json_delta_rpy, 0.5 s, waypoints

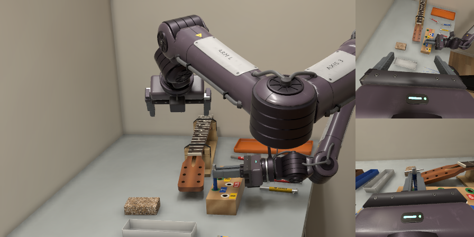R 523 -82 96, 96 29 -5, 29 -96 0, 10. L 516 159 344, 29 -67 -68, -93 -36 -5, 110. Camera -9 1330 711, 40 -87 -29, -92 -39 -7

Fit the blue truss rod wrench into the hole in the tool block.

{"right": {"position": {"x": -1.8, "y": -0.7, "z": -2.0}, "rotation": {"roll": -0.2, "pitch": 0.3, "yaw": 0.1}, "grip": 0.28}, "left": {"position": {"x": 0.5, "y": 0.1, "z": 0.4}}}
